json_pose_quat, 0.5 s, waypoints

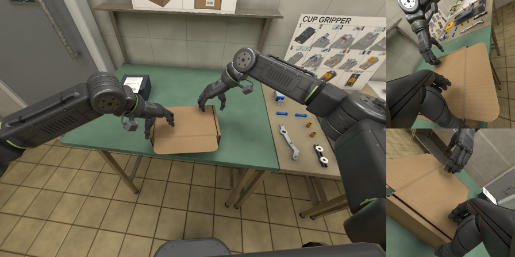R 567 -110 938, 0 -5 -100, 6 100 -5, 55, tips 12 6 105, 17 73 105, 2 75 105, -10 73 102, -23 75 92. L 459 78 959, -5 2 -100, -57 82 4, 78, tips 12 6 104, 18 -85 105, 4 -84 106, -10 -85 102, -23 -85 87. Base. Camera 131 -5 1359, 63 -5 -77, -7 -100 0
{"right": {"position": [0.567, -0.110, 0.938], "rotation": [0.002, 0.030, 0.999, -0.024], "gripper": 0.055, "thumb": [0.012, 0.006, 0.105], "index": [0.017, 0.073, 0.105], "middle": [0.002, 0.075, 0.105], "ring": [-0.010, 0.073, 0.102], "little": [-0.023, 0.075, 0.092]}, "left": {"position": [0.459, 0.078, 0.959], "rotation": [0.021, 0.298, -0.954, -0.015], "gripper": 0.078, "thumb": [0.012, 0.006, 0.104], "index": [0.018, -0.085, 0.105], "middle": [0.004, -0.084, 0.106], "ring": [-0.010, -0.085, 0.102], "little": [-0.023, -0.085, 0.087]}, "base": [0.000, 0.000, 0.000]}

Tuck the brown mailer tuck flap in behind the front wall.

{"right": {"position": [0.521, -0.103, 0.933], "rotation": [-0.002, 0.026, 0.999, -0.027], "gripper": 0.056, "thumb": [0.013, 0.006, 0.105], "index": [0.017, 0.074, 0.105], "middle": [0.003, 0.074, 0.106], "ring": [-0.010, 0.074, 0.102]}, "left": {"position": [0.443, -0.015, 0.957], "rotation": [0.055, 0.459, -0.881, 0.097], "gripper": 0.080, "thumb": [0.013, 0.009, 0.103], "index": [0.018, -0.089, 0.104], "middle": [0.004, -0.089, 0.106], "ring": [-0.010, -0.090, 0.102], "little": [-0.023, -0.087, 0.086]}}
